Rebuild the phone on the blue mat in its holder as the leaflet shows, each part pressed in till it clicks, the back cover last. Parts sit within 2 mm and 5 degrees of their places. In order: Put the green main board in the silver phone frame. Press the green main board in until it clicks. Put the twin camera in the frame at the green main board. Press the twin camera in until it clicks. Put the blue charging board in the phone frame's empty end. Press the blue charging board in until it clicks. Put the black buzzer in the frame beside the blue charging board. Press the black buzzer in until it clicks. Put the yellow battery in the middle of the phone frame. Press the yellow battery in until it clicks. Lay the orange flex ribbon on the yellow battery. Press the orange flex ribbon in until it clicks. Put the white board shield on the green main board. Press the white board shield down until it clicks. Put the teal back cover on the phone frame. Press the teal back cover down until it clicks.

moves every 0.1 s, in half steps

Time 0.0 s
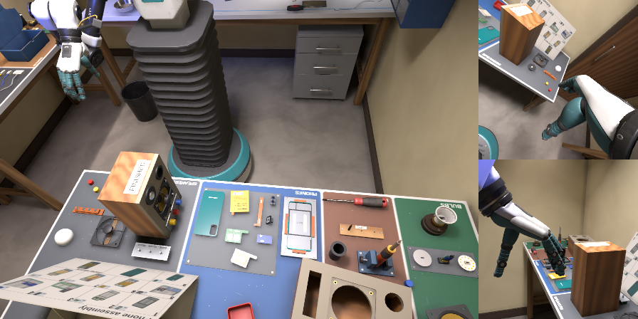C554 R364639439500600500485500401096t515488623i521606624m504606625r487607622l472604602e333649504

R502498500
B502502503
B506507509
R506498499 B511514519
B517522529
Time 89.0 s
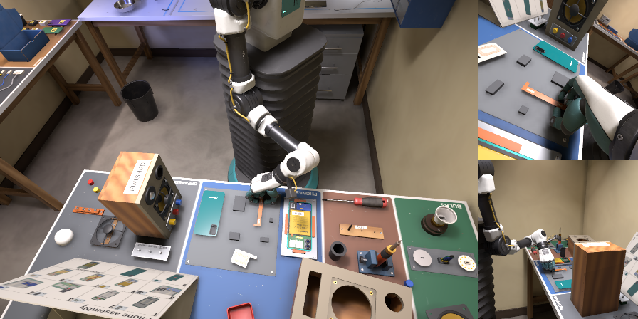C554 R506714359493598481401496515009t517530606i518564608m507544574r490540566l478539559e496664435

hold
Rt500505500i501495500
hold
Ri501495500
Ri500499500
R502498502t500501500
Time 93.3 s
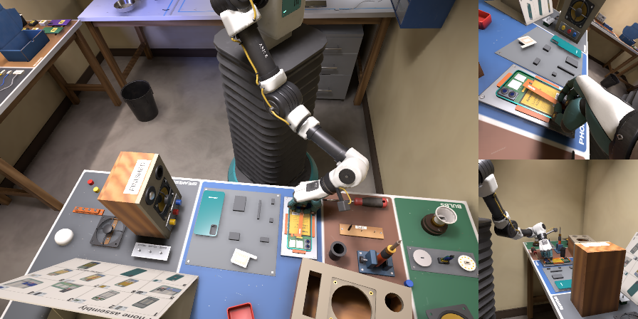C554 R539710348493598482402496518000t518539606i518559608m507544567r490541559l479541554e527651419

R503508504508494499500
R501508504
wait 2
Rt500502499i500498499
R500500502t500501500i500499500
Rt500499500i500501500
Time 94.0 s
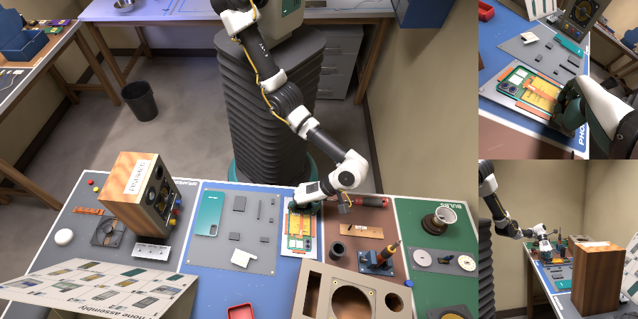C554 R539712348494599485401496516000t518539606i518559608m507544567r490541559l479541554e527650418

Rt500496500i500503500
Rt500494500i499506500
Rt499480501i498518500m500500503r500500502l500499502
Rt497471506i496528507m500500505l500499504
Rt496474505i497527506m500500506
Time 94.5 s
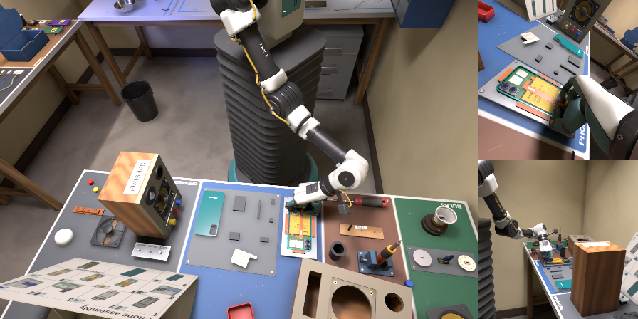C554 R539712347494599485401496516022t517523607i516576610m507544570r490541560l478540556e527650418

Rt495480503i498516505r500500502l501499503
Rt495483501i499511504l500500502
R507508505t495483500r500500502l500500502
R507500505t496482500i500507503m499500501r500500502
R503492506502496500500t498486500i500505501r500500502l501500501
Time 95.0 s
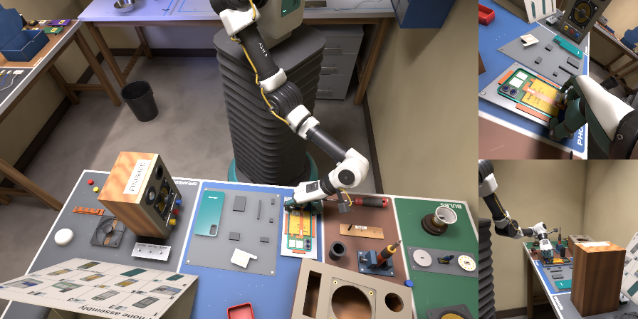C554 R539710347494599485401496516046t512506610i515589616m506544574r490541563l478539559e527650418

R498478502500482498500t502500502i500502500r500500502
R495470497497464496500t503508503i500499500
R495476495497446496500t502509502i500493498r500499501
R495488493497434496500i500492497r500499501
R496496491495428495500
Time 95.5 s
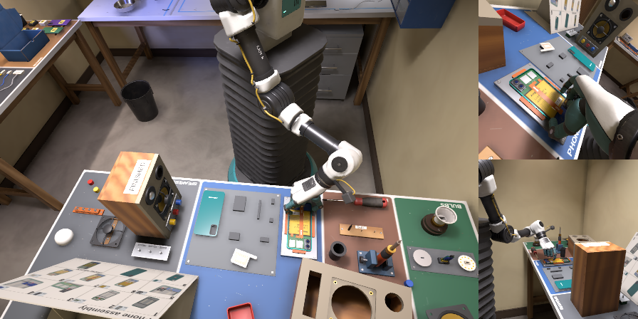C554 R539707346502599484402499482039t514510612i515585614m506544574r490540566l479539560e521657427

R496496487495426495500
R496496487495426495500i500499500
R496496487497426494500
R496498489497426494500
R496498489497428494500
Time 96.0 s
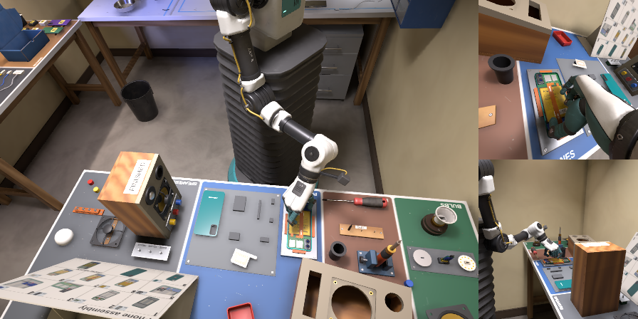C554 R538706343516598487431502427037t514511612i515582613m506544574r490540566l479539560e505663436

R496498489495426495500
R496496487495428495500
R496496489497438494500
R498496490497450494500
R501498496499470496500
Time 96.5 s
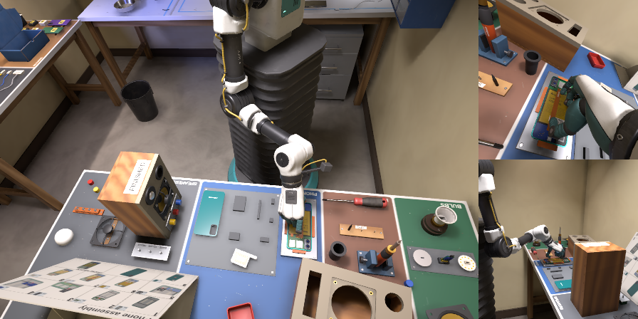C554 R537706340526597496481501402037t514511612i515582613m506544574r490540566l479539560e488664435

hold
hold
hold
R500508500498502502500
R498518500
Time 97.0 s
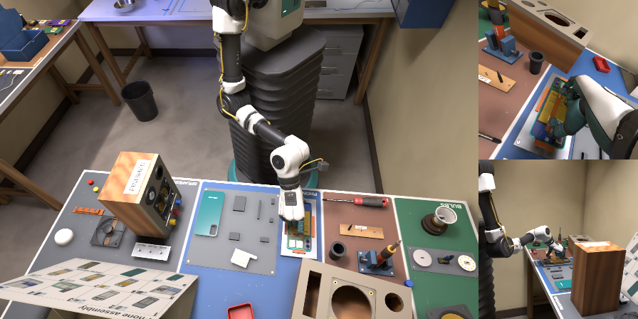C554 R538707340526597497486501401037t514511612i515582613m506544574r490540566l479539560e486664434

R500526502
R500526502
R500524502
R500530502t501501501
R500532502
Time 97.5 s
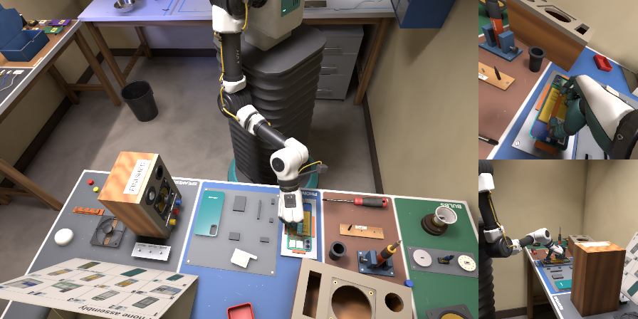C554 R537710339526596496486500401037t515511611i515583613m506544574r490540566l479539560e487664434

R500530502
R500518502
R500504502t500501502i500499501
R500484502
R501466504
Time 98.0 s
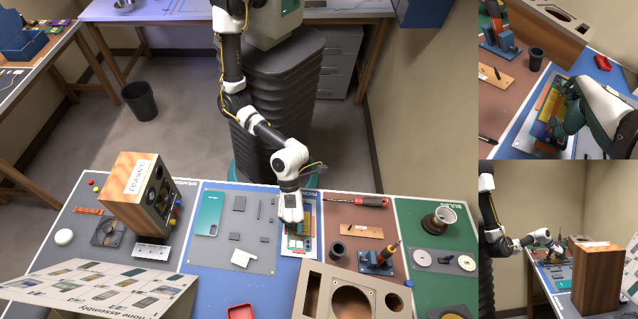C554 R537710339526597498486501401037t515511613i515582613m506544574r490540566l479539560e487664434

R501456504
R501462504
hold
R502490500t500500499
hold
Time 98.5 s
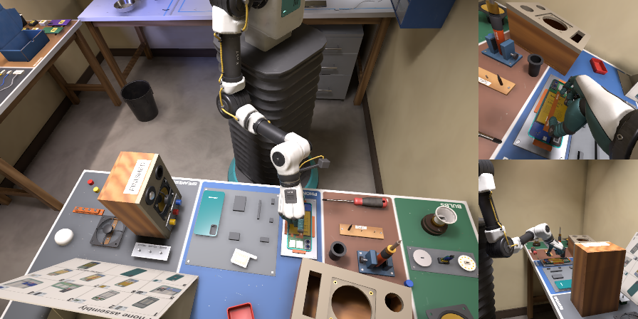C554 R537703340526597497485501401036t515512613i515582614m506544574r490540566l479539560e486664434

hold
hold
Rt500499501i500501501
Rt500495506i499507507
Rt502488510i499515510
Rt498481510i500519508
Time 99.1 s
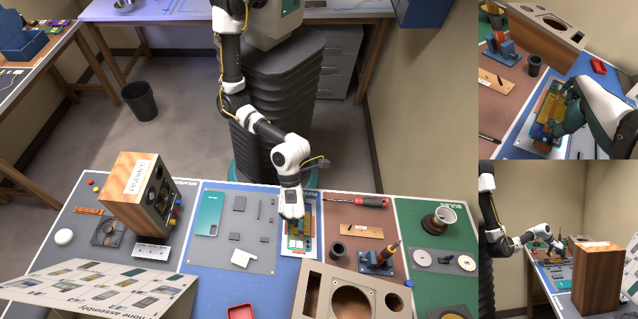C554 R537703339525597497485501401047t516506619i514591621m506544574r490540566l479539560e486664434

Rt498483505i501514503
Rt501490501i501507500
Rt501496499
hold
hold
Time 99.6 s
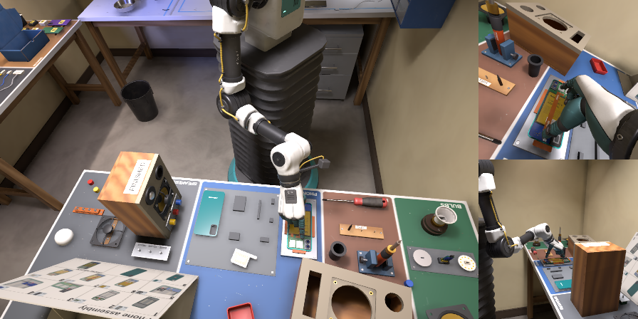C554 R537703339525597497485501401070t515488623i515604624m506544574r490540566l479539560e486664434

hold
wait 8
R489496496500512500500t500517501i500488501
R476496490498526500500
R460496483496542499500t499514500i500487500
R451496476496554499500t499513500i500489500
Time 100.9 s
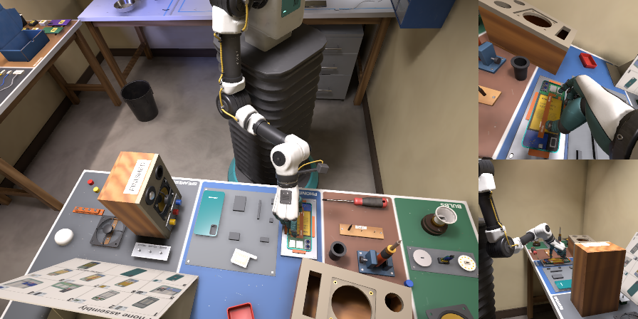C554 R532703337525596490466499406046t515506624i515589625m506544574r490540566l479539560e486664434

R444496473496560499500t500508500i500488500
R444496471496562499500t500508500i500489500
R444498473496562499500i500495500
R444496473496562499500t500503500i500497500
R444496473496562499500t500503500
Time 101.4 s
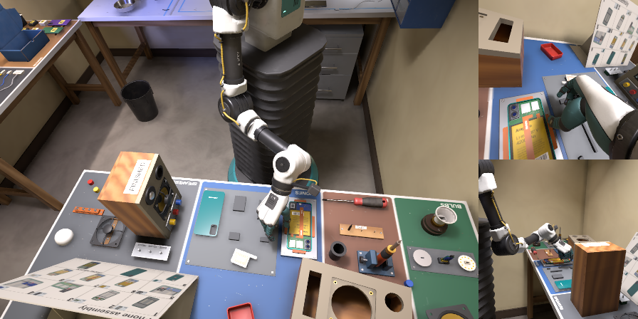C554 R517703329517595476423498436030t515516624i515578625m506544574r490540566l479539560e488662428

R446494473496560499500t501507500i501490499m500500499r500500499l500500499
R446494473496560499500t500501500i500499500m501500500r500500501l500499500
R446496473496560499500r500500501l500499500
R444496471496562499500t500498500m500500501l501500500
R446496471496562499500l500501500
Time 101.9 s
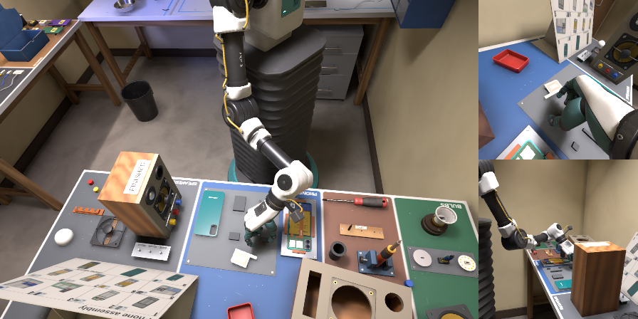C554 R503703321503594467401498484027t515517624i515576625m506543574r490540567l479539560e492658416

R446494471496562499500
R448494471496560499500r500500499
R446496471496560499500
R451500474498556498500
R465508484498540498500
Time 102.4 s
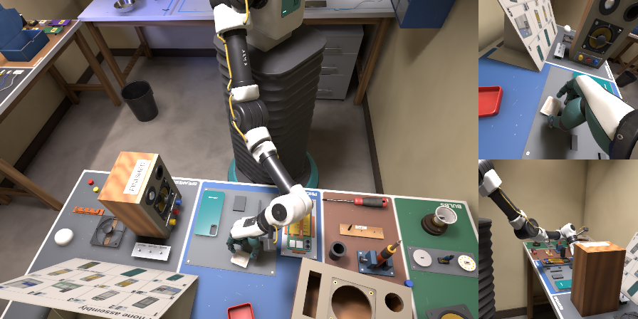C554 R489703313487593466406500534027t515517624i515576625m506543575r490540566l478539560e499647400

R483516493498520500500
R494514501500506500500
R500502502500502500500
R501496504
R501496504
hold
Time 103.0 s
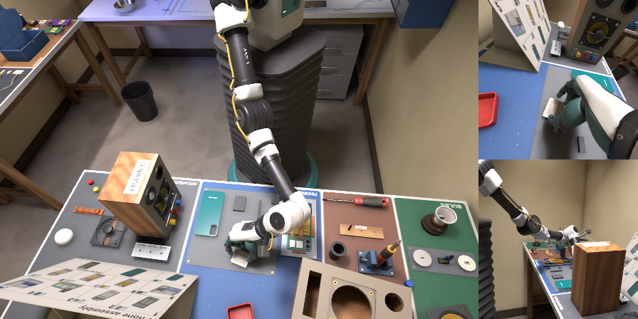C554 R488706313486593467408500539027t515517624i515576625m506543575r490540566l478539560e503644396

hold
hold
R498494502
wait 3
R501504504
R501512504498498500500
